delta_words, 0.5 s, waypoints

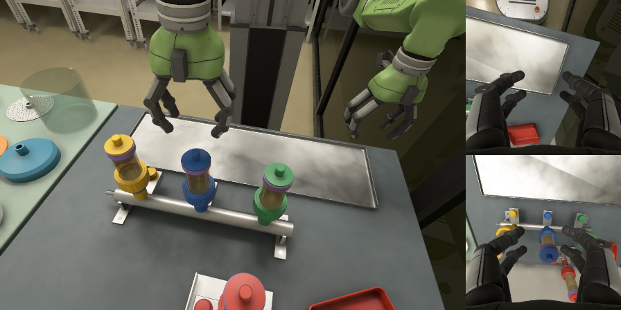R -51 273 305, 0 100 -1, 100 0 -10, 60, tips 19 -38 147, 18 38 147, -18 38 147, -18 -38 147. L 324 373 406, 0 100 0, 100 0 0, 60, tips 19 38 147, 18 -38 147, -18 -38 146, -18 38 147. Base. Camera 518, 3 76 65, 100 -4 0

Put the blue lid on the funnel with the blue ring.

R left 20 down 80 away 103 tipaway 0 close 1t500500500i500500500m500500500r500500500 L right 0 tipaway 0 close 1t500500500i500500500m500500500r500500500 B500500500
